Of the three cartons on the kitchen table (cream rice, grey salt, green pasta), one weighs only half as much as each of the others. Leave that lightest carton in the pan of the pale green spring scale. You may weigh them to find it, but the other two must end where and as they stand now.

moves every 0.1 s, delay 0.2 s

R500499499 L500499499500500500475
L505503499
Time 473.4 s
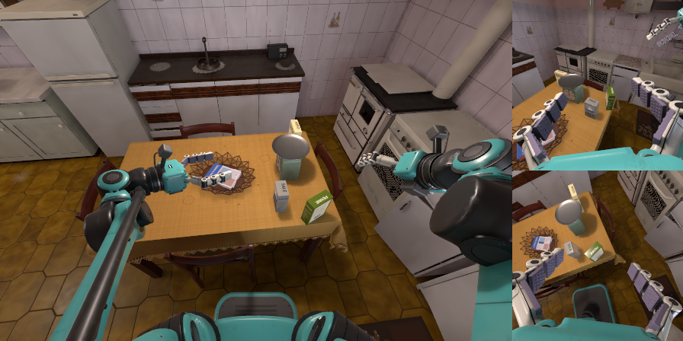C550 R585606336501579561588528462116e521563211 L476612348584523549554474420116e465553232

L513511500500500501500
L525522501500501503500
L534531502500501505500
L541538502499501507500
L545542503499501510500
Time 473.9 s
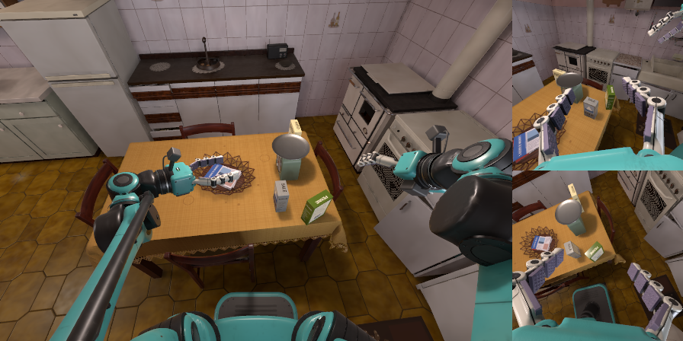C550 R585606336501579561588528462116e521563211 L481617349584525549554474420091e464553233

L547544503499502511500
L547544503499502512500
L547544503499502512500
L547545503499502512500
L547545503499502512500
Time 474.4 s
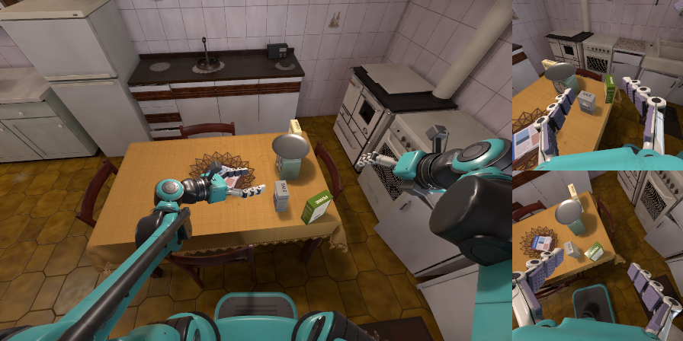C550 R585606336501579561588528462116e521563211 L501635351581537547556481419091e459552239

L547545504499502512500
L547544504499502512500
L547544504499503512500
L547545505499503512500
L546545506498503512500
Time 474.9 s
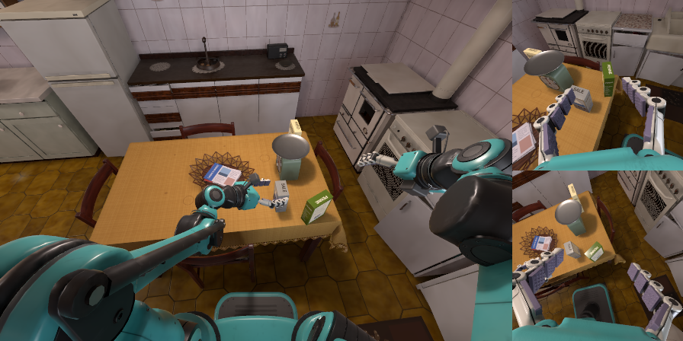C550 R585606336501579561588528461116e521563211 L521655353575550544556489418091e460552256

L546545506498502512500
L546544506498502511500
L544542506499502510500
L541539506499502509500
L534533507500501507500
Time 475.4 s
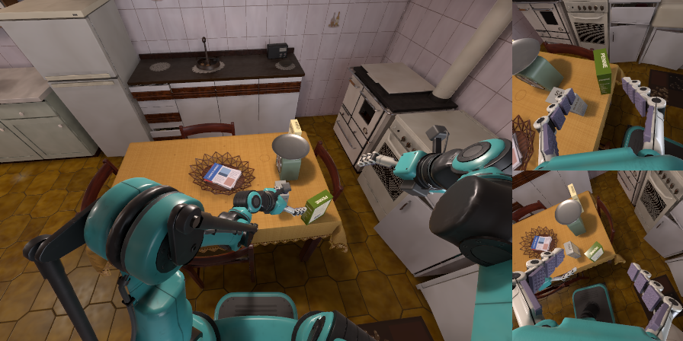C550 R585606336501579561588528461116e521563211 L538672356567562541554496416091e471558276

L528527506
L518518505500501502500
hold
L502502500
hold
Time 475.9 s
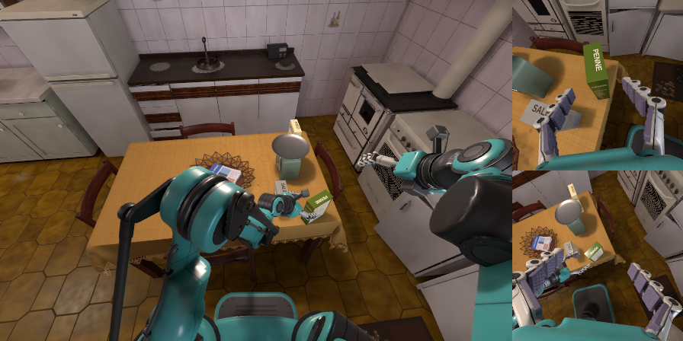C550 R584606336501579561588528462116e521563211 L553687359562568539553500415091e484567287

hold
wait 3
L499497499
L498496499
hold
hold
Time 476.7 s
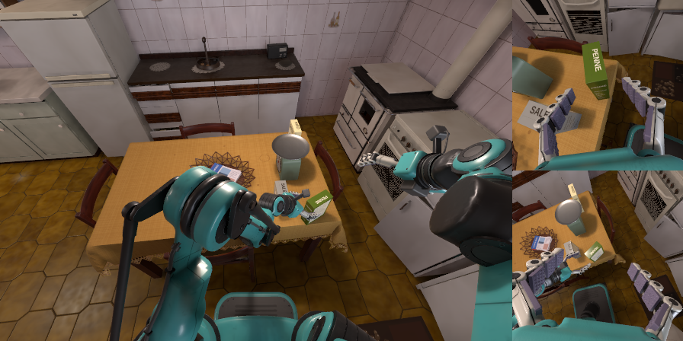C550 R585606336501579561588528462116e521563211 L554688359562568539553500415091e485568288

hold
hold
L505505503
L512512507
L521521512
L526525515
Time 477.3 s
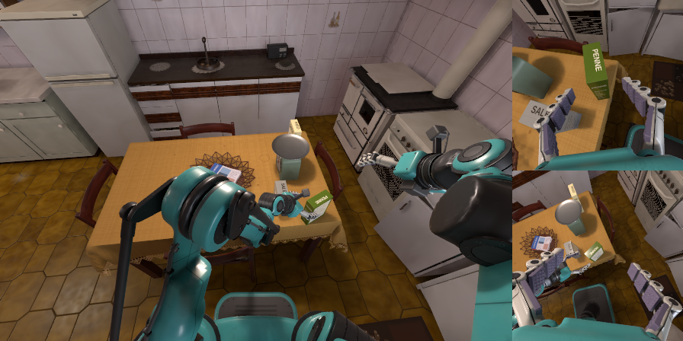C550 R585606336501579561588528462116e521563211 L553687359562568539553500415091e485568288

L527527516
L525526515
R499498498 L522523513
L519519511
L515515508
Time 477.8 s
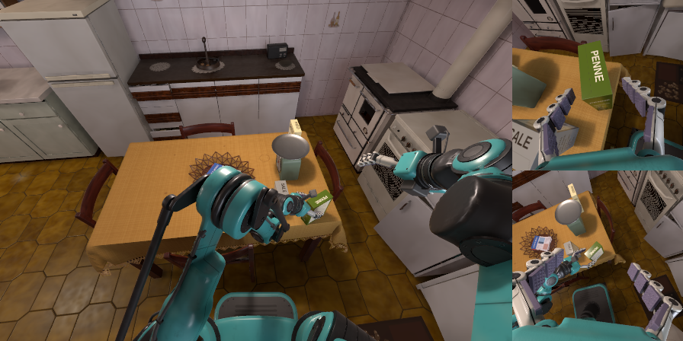C550 R584606336501579561588528462116e521563211 L563698366562568539553500415091e493578296

L511511506
L506506504
hold
hold
hold
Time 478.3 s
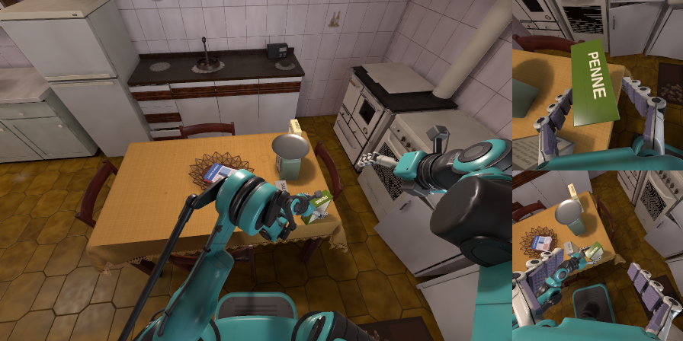C550 R585606335501579561588528462116e520563211 L570705370562568539553500415091e498585301

L499498499500500500460
L499498499500500500460
L499498499500500500460
L499499499500500500460
L499499499500500500470
hold
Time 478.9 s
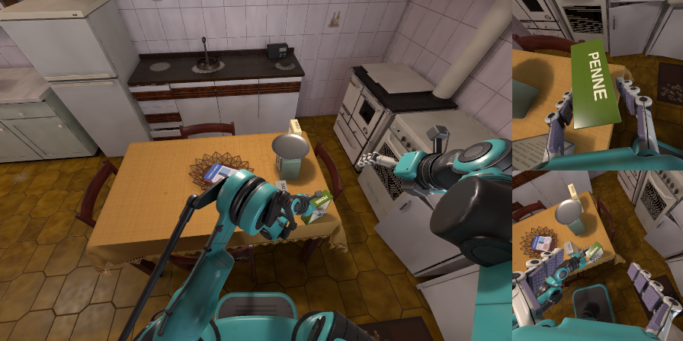C550 R585606336501579561588528462116e520563211 L570705370562568539553500415071e498585301

L499498499
hold
L499496499
L499489499500500500495
L499480500
L498466502
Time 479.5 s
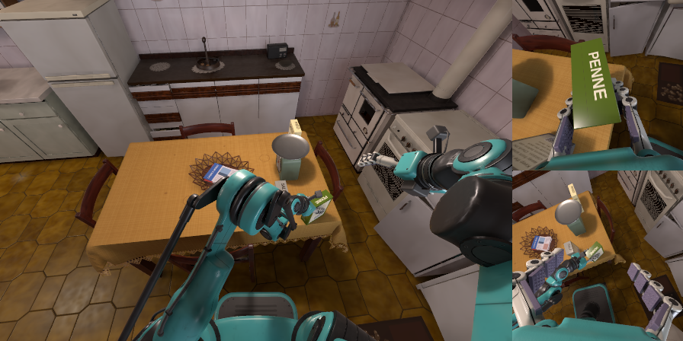C550 R585606336501579561588528462116e520563211 L570706370562568539553500415045e498585301

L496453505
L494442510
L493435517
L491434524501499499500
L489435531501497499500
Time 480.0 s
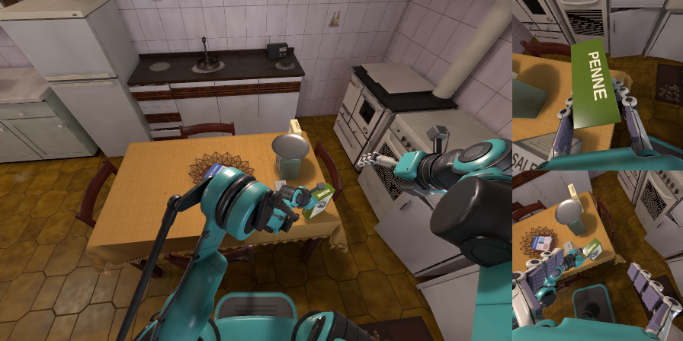C550 R584606335501579561588528462116e520563210 L569692371562569538553500415045e493576294

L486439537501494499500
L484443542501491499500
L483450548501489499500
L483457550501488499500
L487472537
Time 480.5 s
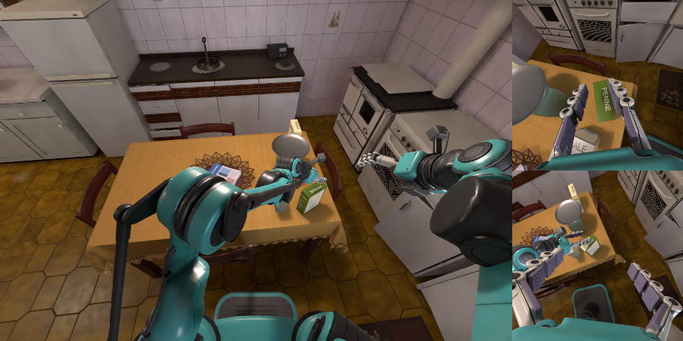C550 R585606336501579561588528462116e521563211 L565666385560569541557500418041e483566286

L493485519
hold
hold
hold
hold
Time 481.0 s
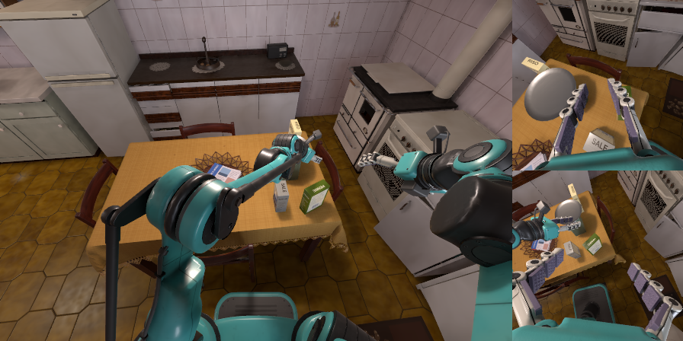C550 R585606335501579561588528462116e521563211 L561655398555568547565500424041e480565286

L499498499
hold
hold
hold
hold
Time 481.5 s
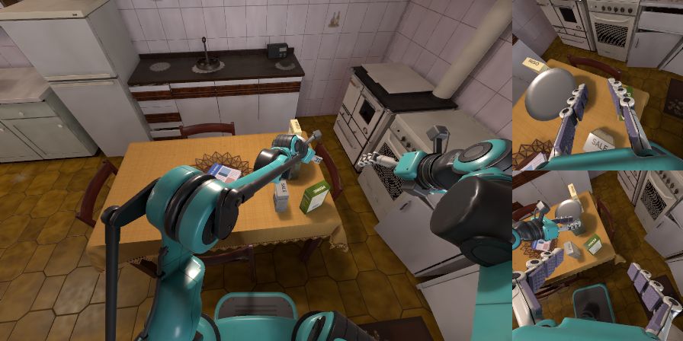C550 R585606335501579561588528462116e521563211 L561655398555568548565500424041e480565286

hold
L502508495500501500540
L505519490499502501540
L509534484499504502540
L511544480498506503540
